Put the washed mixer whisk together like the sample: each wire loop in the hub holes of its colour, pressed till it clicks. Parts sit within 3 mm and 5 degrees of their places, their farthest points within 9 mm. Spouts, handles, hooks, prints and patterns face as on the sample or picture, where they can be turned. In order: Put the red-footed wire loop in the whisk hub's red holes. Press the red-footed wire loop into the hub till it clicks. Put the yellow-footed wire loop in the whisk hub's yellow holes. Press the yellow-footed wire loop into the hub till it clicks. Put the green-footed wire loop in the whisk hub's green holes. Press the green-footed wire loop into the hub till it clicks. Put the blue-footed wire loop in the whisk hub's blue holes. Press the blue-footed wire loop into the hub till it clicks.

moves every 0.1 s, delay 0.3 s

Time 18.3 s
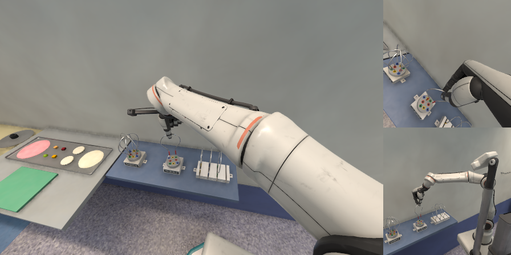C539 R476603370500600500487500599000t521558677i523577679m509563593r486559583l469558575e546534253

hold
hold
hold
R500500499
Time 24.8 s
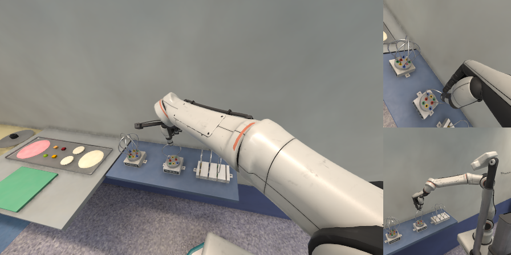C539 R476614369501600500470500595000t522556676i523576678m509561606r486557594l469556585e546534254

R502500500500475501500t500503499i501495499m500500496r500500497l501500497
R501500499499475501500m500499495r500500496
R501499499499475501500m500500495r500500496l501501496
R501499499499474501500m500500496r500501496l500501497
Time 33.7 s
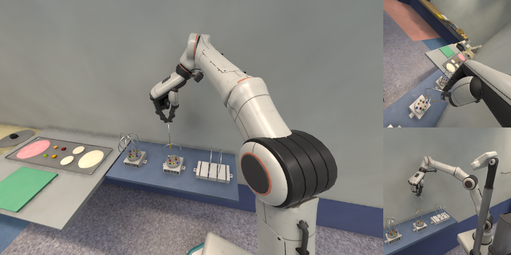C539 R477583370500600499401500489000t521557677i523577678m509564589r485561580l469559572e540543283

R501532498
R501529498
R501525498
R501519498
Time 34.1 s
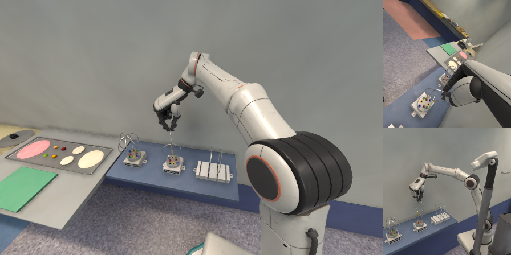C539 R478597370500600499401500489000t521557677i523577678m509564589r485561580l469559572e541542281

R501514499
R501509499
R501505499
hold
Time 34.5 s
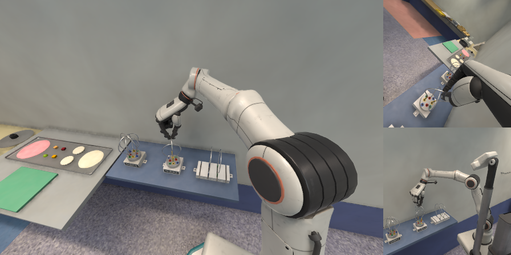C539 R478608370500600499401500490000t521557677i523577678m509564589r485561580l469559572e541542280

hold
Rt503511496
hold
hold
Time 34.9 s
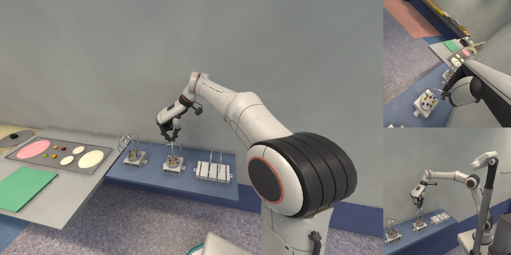C539 R478610370500600499401500490000t521557677i523577678m509564589r485561580l469559572e541542280

R500501499
R500502499
R501502499
R501502499
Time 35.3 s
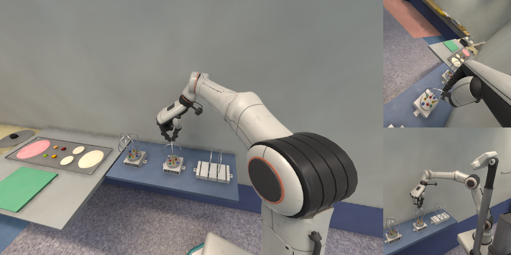C539 R478610370500600500401500490000t522557677i523577678m509564589r485561580l469559572e541542280

R501502499
R500502499
R500502499501499500500
R500503499
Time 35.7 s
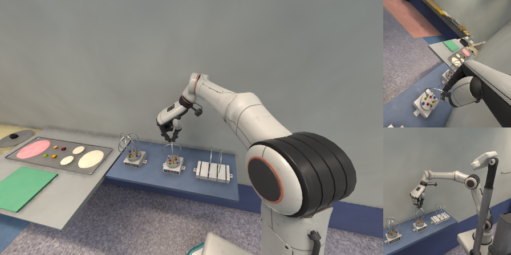C539 R478612370500600499401500490000t522557677i523577678m509564589r485561580l469559572e541542281

R498504499
R496504499
R497503498
hold
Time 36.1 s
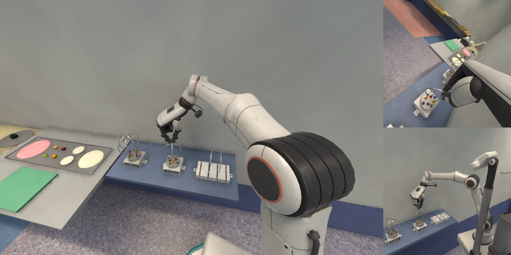C539 R477614370500600500401500489000t522557677i523577678m509564589r485561580l469559572e541542281

hold
hold
hold
Rt501506498i501495498
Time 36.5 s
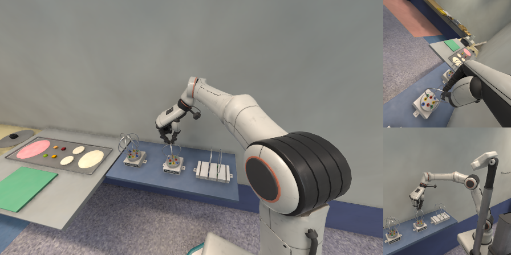C539 R476615370500600500401500489000t522557677i523577678m509564589r485561580l469559572e541542281

Rt500499500i500499500
R501500499i500501500
Rt500499500i500501500
Rt501498500i500502500
Rt500498500i499503500
Rt500498500
Rt500498500m500500503r500498503l500499502
Rm500498510r500497509l500499505
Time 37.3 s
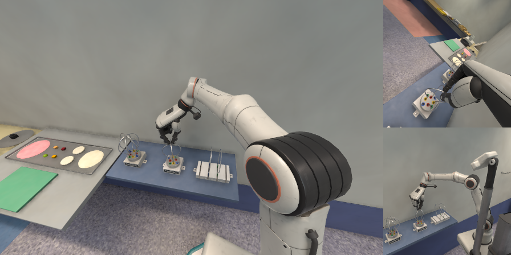C539 R476615370500600500401500489000t522554677i523579678m509564589r485561580l469559572e541542281

Rt499499500m500499507r500499507l501498505
Rm500497507r500499504l502498507
Rm500498506r500500503
Rr500501504l500500504
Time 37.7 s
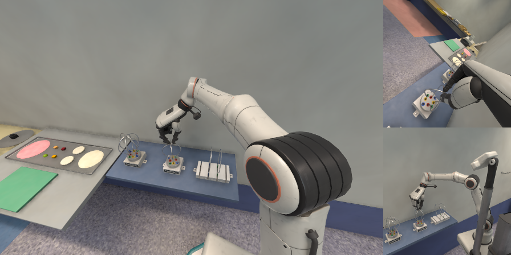C539 R476615370500600500401500489000t522552677i523581678m509562595r486558586l468558576e541542281

R500500499m500500503r500500503l500500503
R500499499m500501502r500500503
R500497499m499501502
R500494499m499501502r500499502l501499501
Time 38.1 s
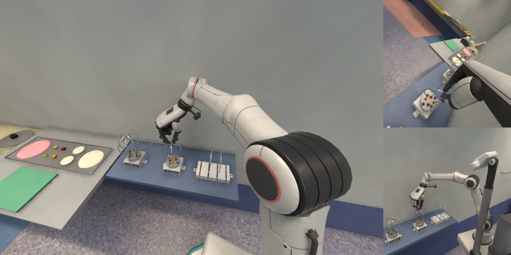C539 R476615370500600500401500489000t521552677i523581678m509560602r486558590l469556582e541542281

R500494499m500501502
R500495499m500501501
hold
hold
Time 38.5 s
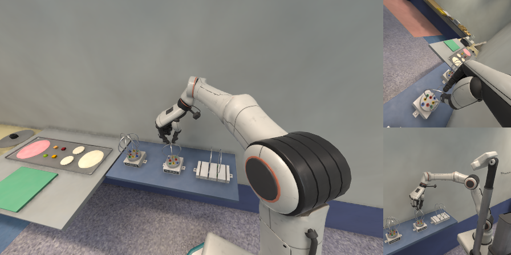C539 R476614370500600500401500489000t521552677i523581678m509561605r486557593l470556584e541542281

hold
hold
R502495499500508500500t500504500i501496500
R502491499500517500500t500506500i501494500
R502492499500526500500t500506500i501494500
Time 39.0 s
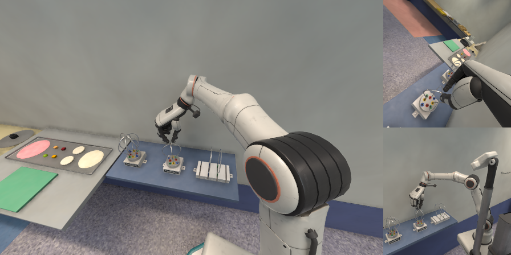C539 R476613370500600500401500489000t521552677i523581678m509562605r486557593l470555585e540542281

R501497499501533500500t500502499i500498499
R501499498502535500500t501511496i502489496m500500498r500500499l500501498
R501498498502532500500t502523491i504476490m500499495r500500496l501500496
R500498499502528500500t502525491i504475490m500500495r500500496l501501496
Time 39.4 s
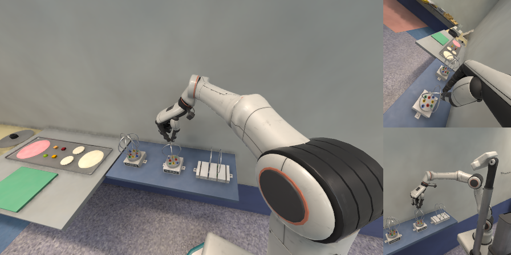C539 R476611370500600499403501526000t521557677i523576679m509562605r486557593l470555585e543538271

R500499499501527500500t502516494i503484494m500500495r500500496l501501496
R501499498501527499500t501508497i501492497m500500496r500500496l501501496
R501499499502526499500t499501499i497499499m500500496r500501496
R500499499502525499500t499501499m500500496r500501496l500501497
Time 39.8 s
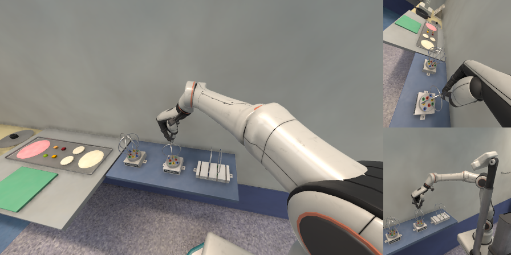C539 R476611370500600499424501566000t523559676i527574678m509562600r486557589l470556580e546535259

R500499499501525499500m500501496
R500499499501524499500m500501499r499502499
R500499499501522499500m500500501l500500501
R501501500501518499500m500500502r500501501
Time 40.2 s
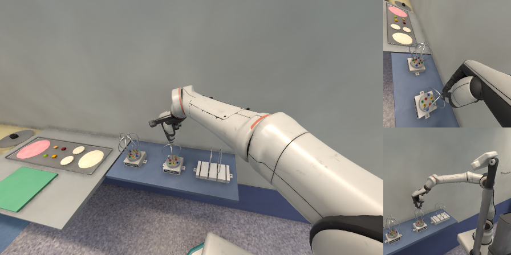C539 R476611370500600499456501590000t521557676i524575678m509562594r486558584l470558576e547534254

R501503500501510499500r500500501
R501505499m500500501r500500501l501499501
R501505499
R501505499
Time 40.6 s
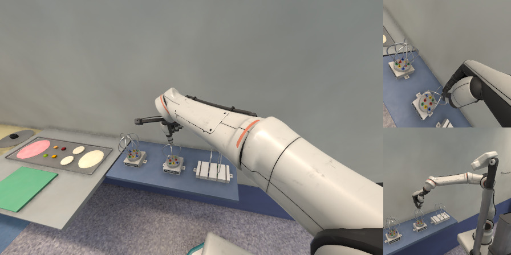C539 R476612370500600500480500598000t521557676i524575678m509563595r486559585l469558577e546534254

R501506499m500500501
R501508499t501509497i501492498r500500501
R501511499t503522492i504479492
R501512499t503529488i505472487m500500498r500501498l500501499
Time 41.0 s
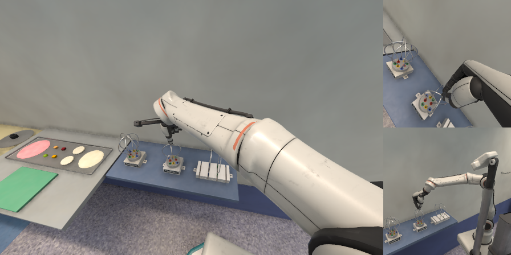C539 R476613370500600500480500598000t521557676i524575678m509562596r486559586l470557578e546534254

R501513498t503525491i503477490m500500497r500501497l500501498
Rt502520493i501483493
Rt503515496i502489496l501500500
Rt503513496i502490496m500500501r500500501
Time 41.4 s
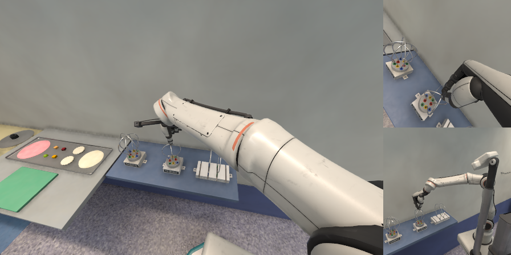C539 R475614371499600501480499598000t519557676i524572677m509562595r486559584l469558577e545534255

R501512499t502514496i501489496m500500502l501499501
R502505499t503509497i501494497m500500504r500499503l501499502
R502497499t502500499i499503499m500499507r500497505l501499506
R503483499t501494500i498509500m500500508r500498505l500499506
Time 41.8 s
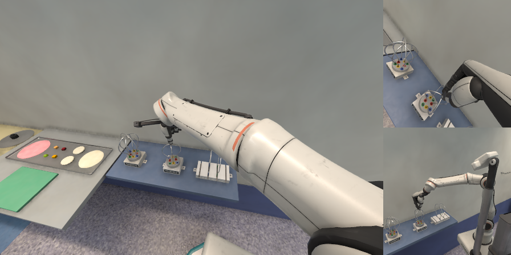C539 R476614371500600501480499598000t520557676i524572677m509562595r486559585l470557577e545534255

R507469499500498500500t501493501i498508501m500500507r500498505l500499506
R518470496500492500500r500500503l500500503
R530481494500486500500r500500503l500500501
R536492493500483501500i500501500
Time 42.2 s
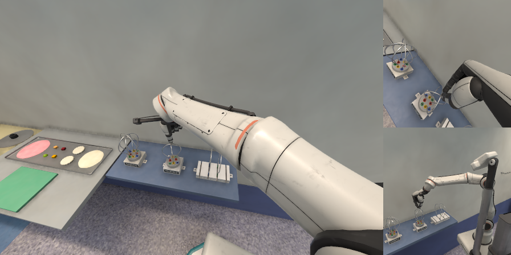C539 R477607370500600500479500598000t521553676i523580678m509562604r486557591l470556583e547534253

R538500493499482501500
R538504493499482500500
R537505493499482500500
R537504492499482500500
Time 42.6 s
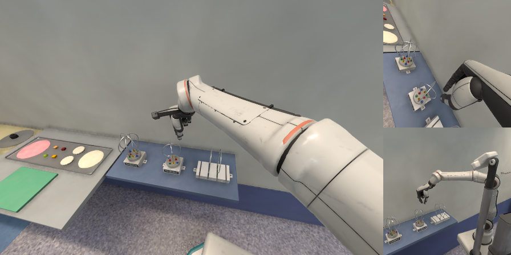C539 R491602367500600500456500590000t521551677i523582678m509562606r486556593l469556584e552533245

R537504492499482500500
R538504492500482500500
R538504493500481500500
R537504492499482500500
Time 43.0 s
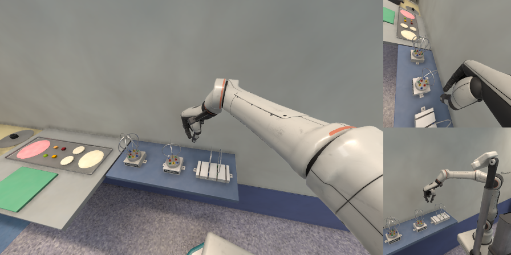C539 R507604365500600500433500574000t521551677i523582678m509562606r486556593l469556584e553533242

R538504492498482499500
R537505493498482499500
R537507493498482499500
R535514493498483499500
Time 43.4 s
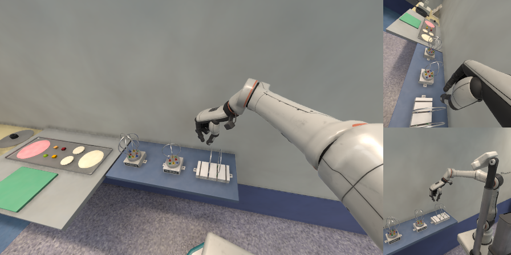C539 R523606362499600501415498553000t521551677i523582678m509562606r486556593l469556584e552533245

R531520493498485499500
R519521495498490499500
R508517498
R502511498
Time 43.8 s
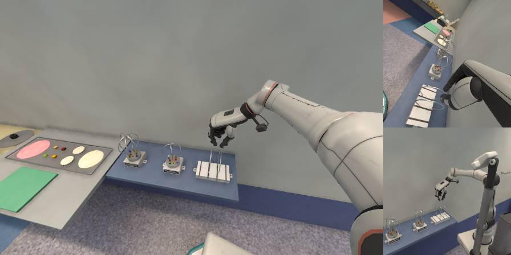C539 R538612359499600501405499530000t521551677i523582678m509562606r486556593l469556584e554534253

hold
hold
hold
hold
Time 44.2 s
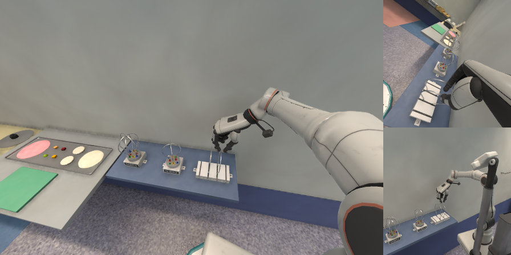C539 R540617359499600500404500527000t521551677i523582678m509562606r486556593l469556584e555534255

R501504499
R502508499
R501510498
R501509498t500504500i500498500
R501508499t500506500i500495500
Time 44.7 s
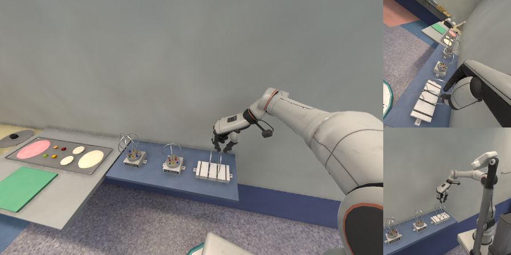C539 R540618359500600500404500527000t521551677i523582678m509562606r486556593l469556584e555534256

R501507499t500506500
R500504499t500506500i501495500
Rt500501499i500498499
Rt501505498i501495498m500500498r499501498l501500499
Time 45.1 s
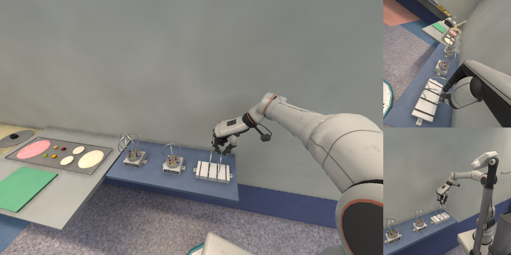C539 R540622359500600500404500527000t521555677i523579678m509562606r486556593l469556584e555534257

Rt501506498i501494498m500499495r500500496l501501496
Rr500500496
Rm500500495r500500496l501501496
Rt500507498i501493498m500500495r500500496l500501497
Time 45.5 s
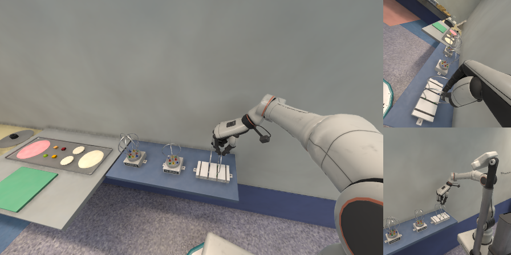C539 R540623359500600500404500527000t521556677i523578678m509562604r486557592l470556584e555534257

R501496499t501509497i502490497r500501496l500501497
R501491499t501510496m500500496r500501496l500501497
R500484499t501511496i501489496m500500496r500501496l500501497
R500477499m500500496r499501496l500501497
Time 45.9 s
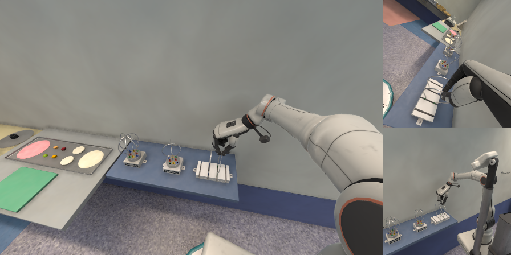C539 R540623359500600500404500527000t521557677i523577678m509562598r486557587l470557579e555534257

R499469499500501500500m500500496l500501497
R498462500i502490497m500501497r499502498l500501497
R496455500500502500500
R494452501500503500500m500502498r500502499
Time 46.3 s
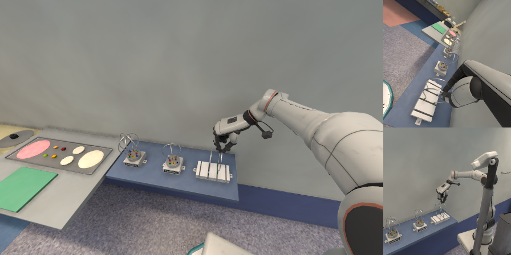C539 R540615359500600500404500527000t521557676i523577678m509562593r486558582l469559575e554534254

R489450502500504500500
R484452503500504500500
R477457504500505500500
R470463505500506500500t502510497r500501499
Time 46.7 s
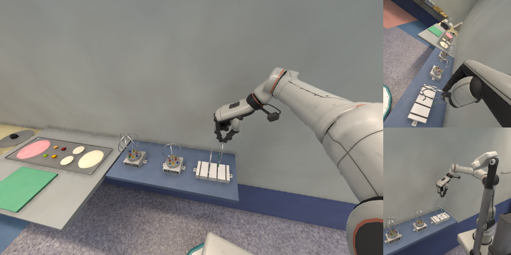C539 R538595359500600500405500531000t521557676i524577679m509564590r486560580l469560572e554533252

R463471506500506500500
R458479507500507500500
R454486508500508500500
R451491509501508501500
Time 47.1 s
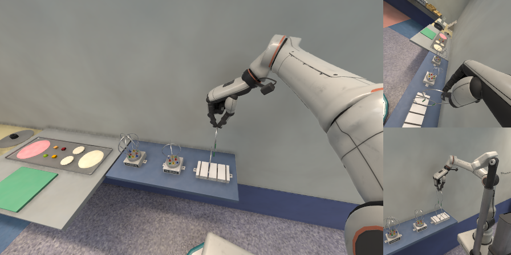C539 R526577361501600500408501539000t521557676i524577679m509564589r486561580l469560572e553533253

R448495509502508501500
R449498508502507501500
R452498508502507501500
R457498508501507501500
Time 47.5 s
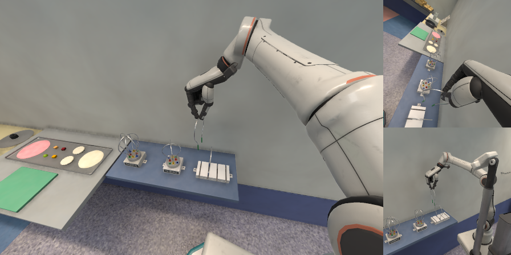C539 R505571365501600499413502549000t522557676i524577679m509564589r486561580l469560572e550534256

R465498506501505502500
R473499504502504502500
R482499503502503501500
R490499502501502501500
